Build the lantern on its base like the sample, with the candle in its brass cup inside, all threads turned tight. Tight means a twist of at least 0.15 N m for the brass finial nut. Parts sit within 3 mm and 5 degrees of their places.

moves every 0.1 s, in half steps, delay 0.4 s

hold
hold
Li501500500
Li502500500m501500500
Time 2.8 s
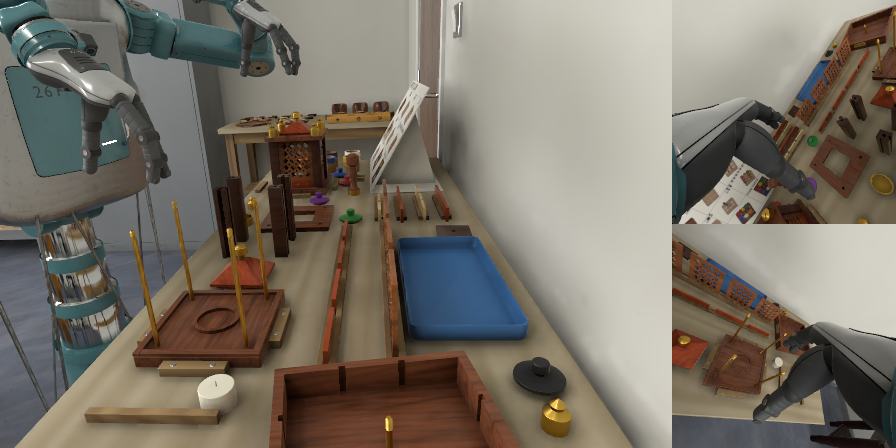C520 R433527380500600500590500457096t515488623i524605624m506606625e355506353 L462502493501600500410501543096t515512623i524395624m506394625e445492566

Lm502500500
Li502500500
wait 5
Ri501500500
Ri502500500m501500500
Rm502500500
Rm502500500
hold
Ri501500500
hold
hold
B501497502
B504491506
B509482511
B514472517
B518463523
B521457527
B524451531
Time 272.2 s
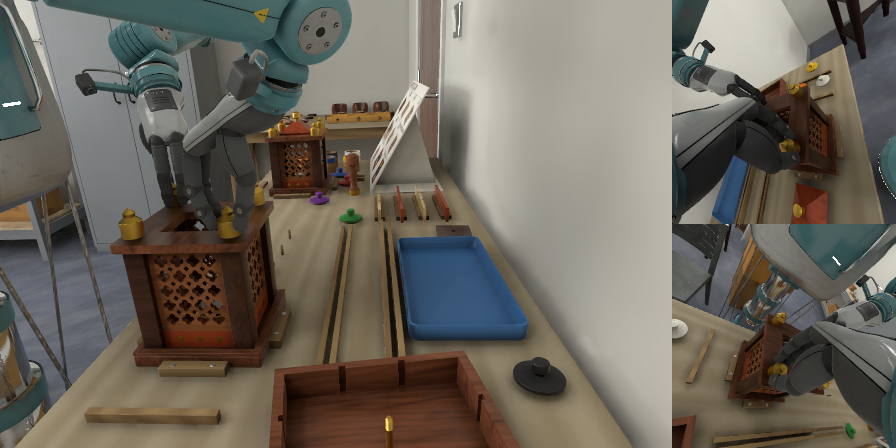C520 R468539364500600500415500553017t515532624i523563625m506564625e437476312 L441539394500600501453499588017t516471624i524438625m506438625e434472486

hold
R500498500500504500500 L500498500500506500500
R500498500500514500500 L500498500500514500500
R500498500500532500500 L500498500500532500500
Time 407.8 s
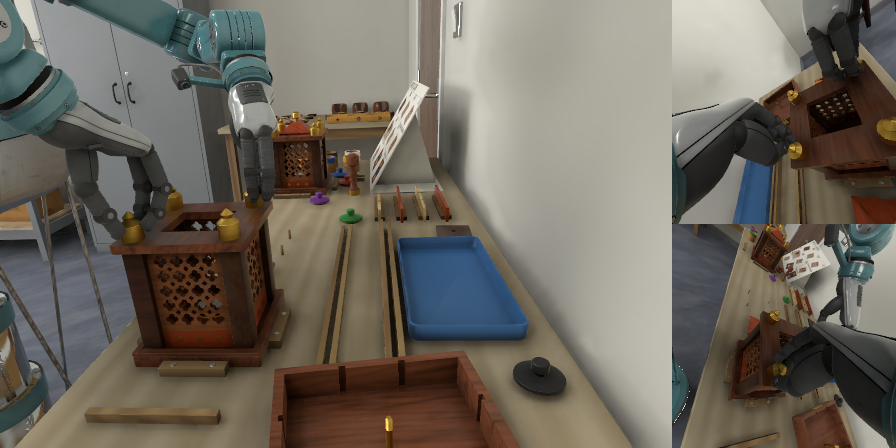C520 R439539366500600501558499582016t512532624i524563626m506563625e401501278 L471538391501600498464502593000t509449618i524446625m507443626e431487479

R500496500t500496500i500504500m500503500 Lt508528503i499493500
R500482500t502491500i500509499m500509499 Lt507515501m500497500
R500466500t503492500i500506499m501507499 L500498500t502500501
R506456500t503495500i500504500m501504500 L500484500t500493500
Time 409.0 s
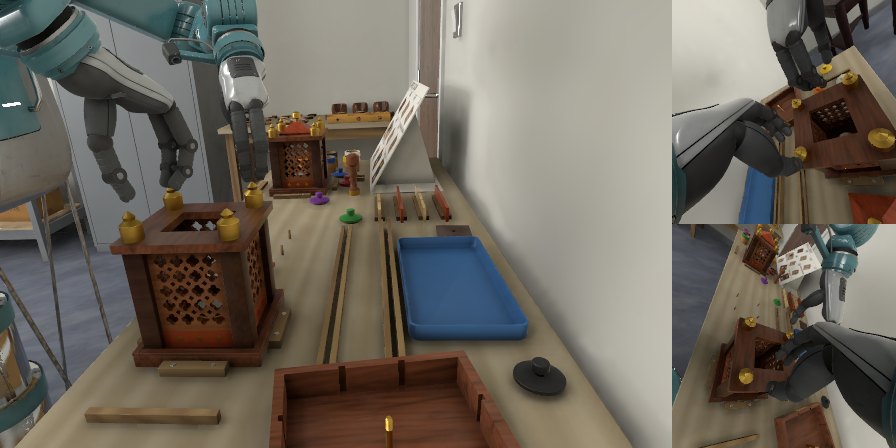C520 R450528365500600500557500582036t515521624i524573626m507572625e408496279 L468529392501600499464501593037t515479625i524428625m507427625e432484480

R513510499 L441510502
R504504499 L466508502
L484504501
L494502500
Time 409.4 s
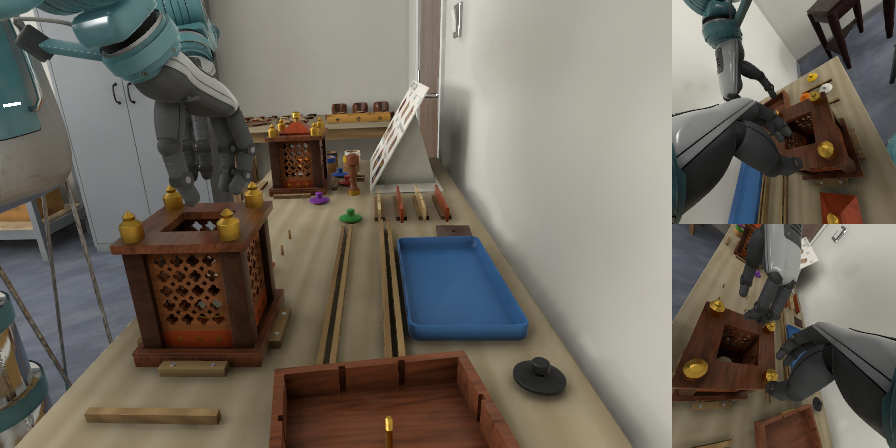C520 R465530364500600500556500583036t515521624i524573626m507572625e414493283 L449530393501600499464501593036t515479625i524428625m507427625e427486486

hold
hold
R501508501500496500500i500498500m500499500 L499508501500496500500t500498500m500501500
R501518501500492500500i500499500 L497516503500492500500t500495500i500504500m500505500
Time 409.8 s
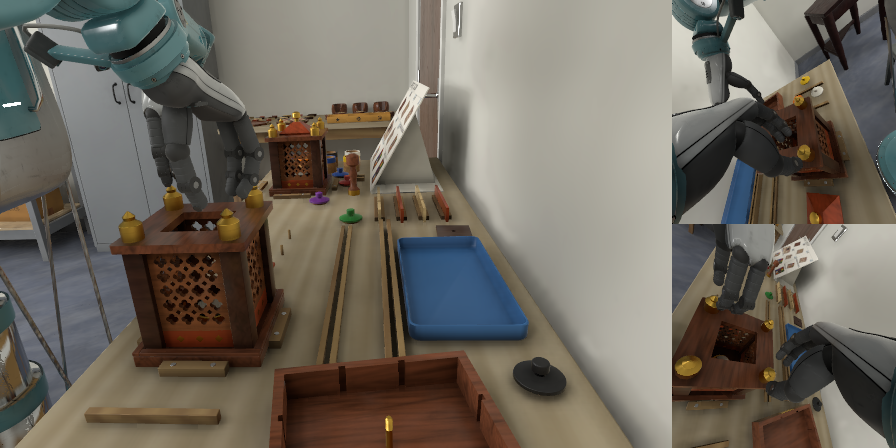C520 R466531363500600500556500583036t515521624i524573626m507572625e415494284 L443531393500600499463501593036t515479625i524428625m507427625e424488488

R503528503500488500500t501508499i499495499m500496499 L494526503500488500500
R503532503500486500500t500502501i500497500m500498500 L494532503500486500500t500499500i500499501m500501500
R503530503500484500500t500501500i500499500 L494528503500484500500t500494499i500502500m500502499
R503522500500484500500t501510498i499494499m500494498 L496520501500484500500t500499500m500501500
R501514501500484500500t500501500i500499500m500498500 L497512500500484500500
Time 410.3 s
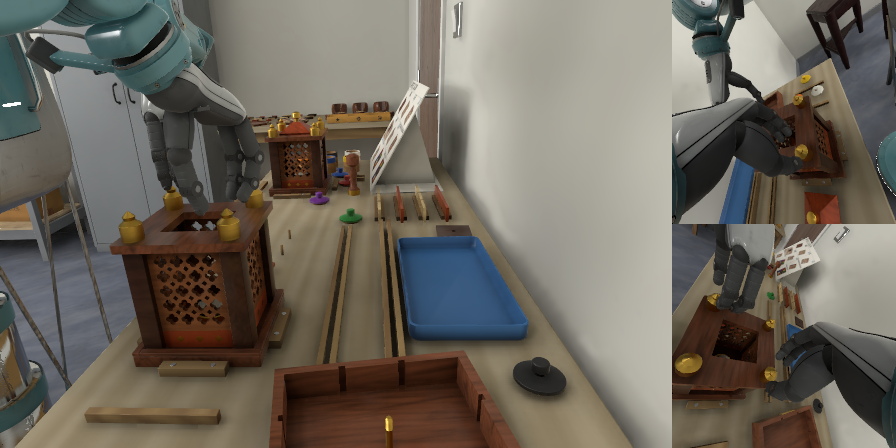C520 R466532364500600500554500584035t515521624i524572626m506572625e414494284 L443533394500600499461501592034t515477625i524428625m507429625e423489488

R501508501500486500500t500505499i500497499m500498499 L499508499500484500500
R500502500500490500500t499496501i500502500m500502501 L500504500t500501500
R500500500
Ri500502501
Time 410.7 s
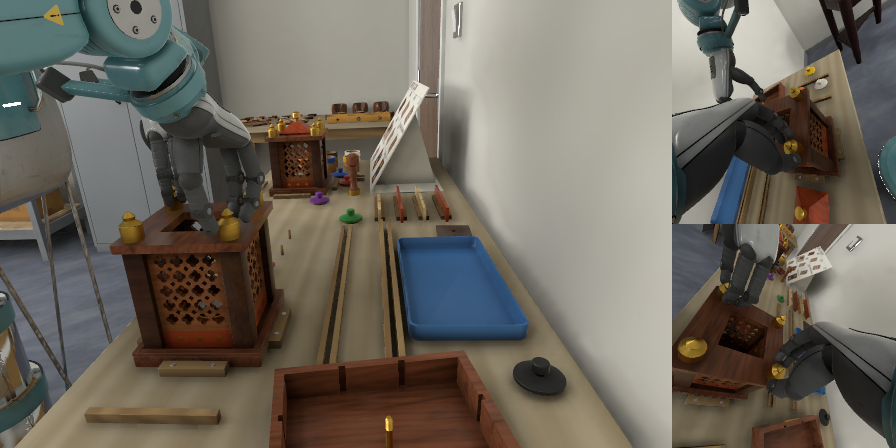C520 R467538364500600500544500590028t515526624i524568625m506569625e414495285 L441538394500600499451501587026t515472624i524431625m507432625e419493488

hold
hold
Rt500505500i500496500m500495500 Lt500495500i500505500m500505500
R500498500t500510500i500490500m500489500 L500498500i500510500
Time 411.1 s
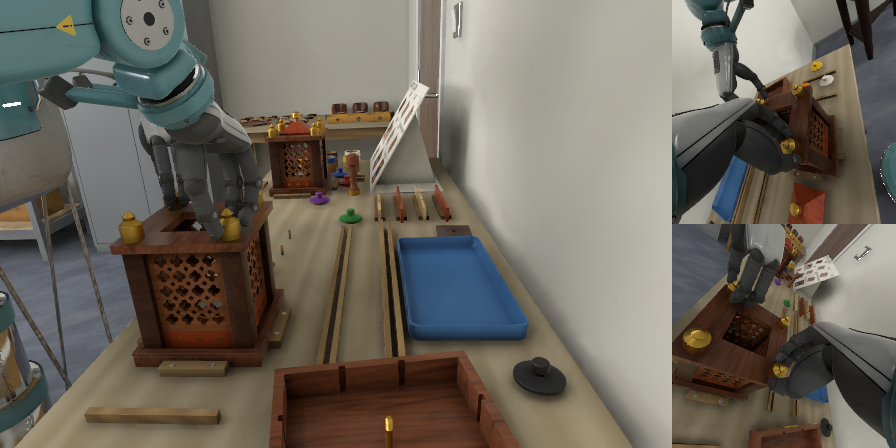C520 R467539364500600500537500593026t515526624i523567625m507568625e415495286 L441539394500600499445501584026t515474624i524432625m507432625e418495487

Rt500504500i500498500m500499500 L500500500t500495500m500505500
R499500499t501512497i499495498m500496498 L500502500t500499500i500501500m500501500
Rt502521492i498492496m499492495 Lt501488497i499504498m499505498
Rt503524490i498488495m499488494 Lt502476491i498509496m499510495
Rt502519493i499489497m499489496 Lt503468486i498515494m499514493
L500500500500502500500t503473489i498513495m499512494
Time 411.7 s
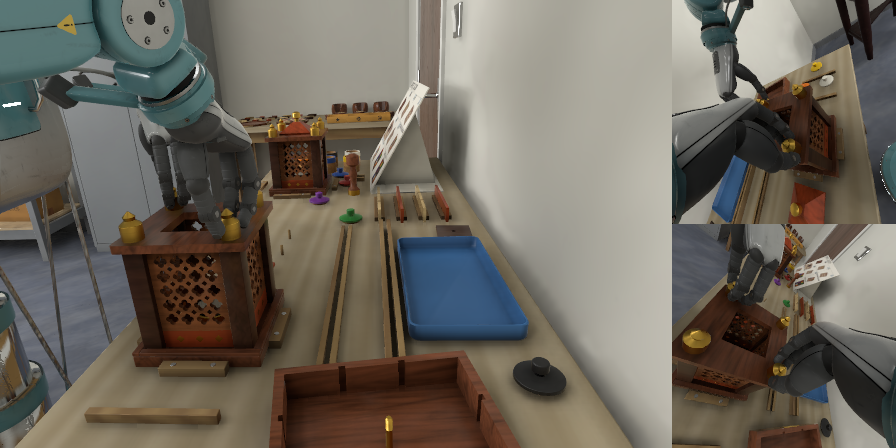C520 R467539364500600500537500593019t515529625i524564626m507564626e415494286 L441539394500600499445501584020t515472625i524437626m507436626e418495487

L501500499500510500500t502480493i498510496m500509496
L501500499500518500500e513482504
L501500499500522500500t502478492i498511496
L500500500500522500500t502475491i498512496m500510496
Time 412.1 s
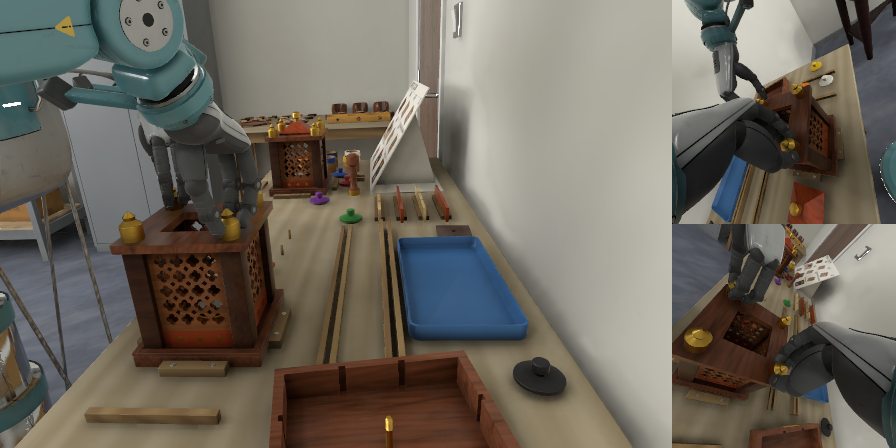C520 R467539364500600500537500593017t515532624i524563625m506564625e415495285 L441539394500600499445501584016t515469624i524438625m506438625e418495487

L500500500500524500500t501472488i498514495m499512495
L500500500500524500500t500471488i497515495
L499500499500524500500
L499500499500524500500
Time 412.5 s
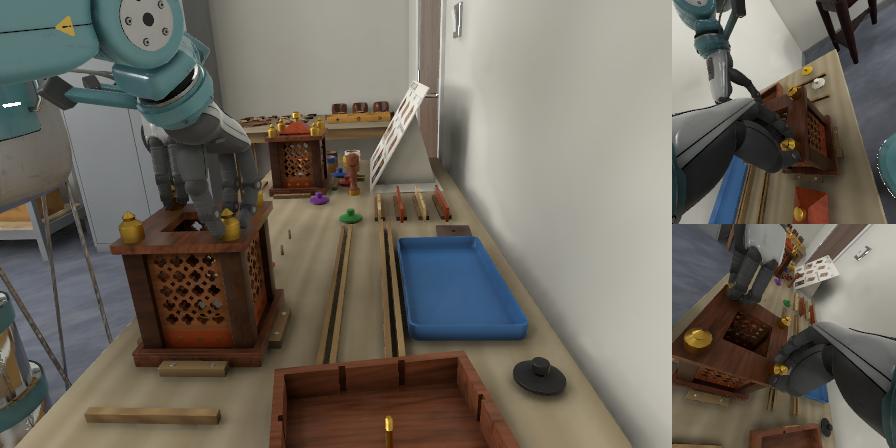C520 R467539364500600500537500593016t515532624i524563625m506564625e415495285 L441539394500600500456500590017t517469624i524437625m506438624e420493488

L500500500500524500500
L500500500500524500500
L499500499500518500500t497472488i498516494
L499500499500512500500
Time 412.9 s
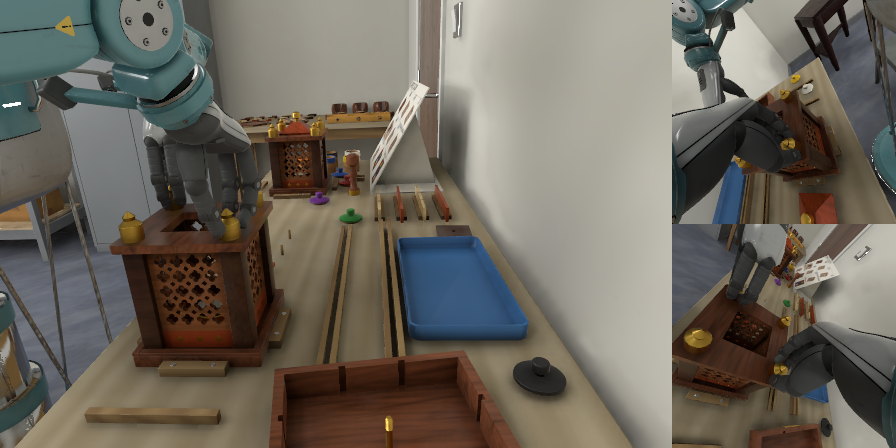C520 R467539364500600500537500593016t515532624i524563625m506564625e415495285 L441539394500600500472500596016t518469624i523437625m505439624e422490489

L499500499500510500500
L499500499500510500500t495472488
L499500499500508500500
L499500499500508500500
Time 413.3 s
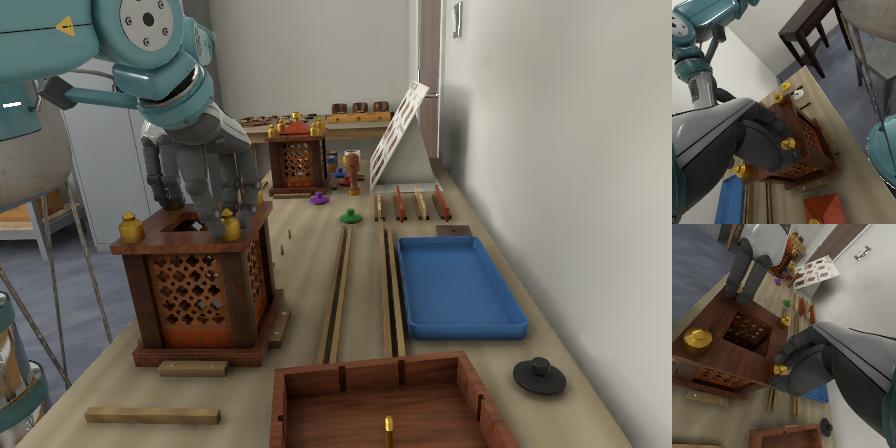C520 R467539364500600500537500593016t515532624i524563625m506564625e415495285 L442539394500600500485500599016t519468624i523436625m505439624e424487489

L499500499500508500500
L499500499500510500500t494472488
L499500499500510500500
L499500499500510500500
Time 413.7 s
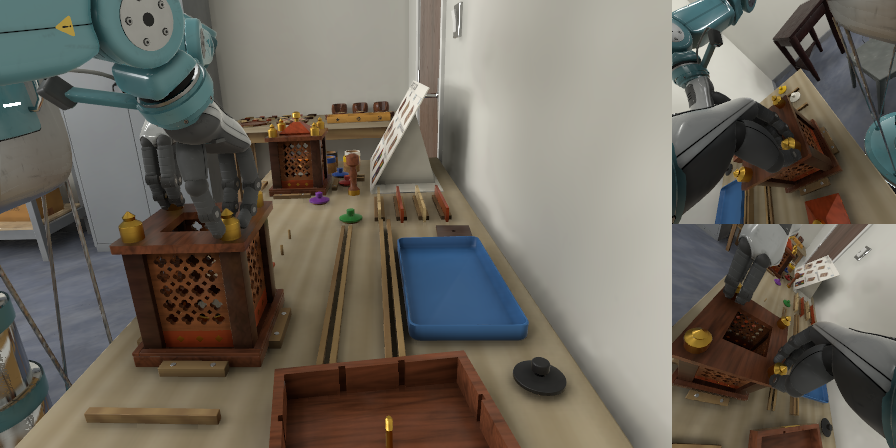C520 R467539364500600500537500593016t515532624i524563625m506564625e415495285 L442539394501600500491500600016t519468624i523436625m505440624e425486488

L499500499500508500500
L499500499500510500500
L499500499500516500500t494472488
L499498499500520500500
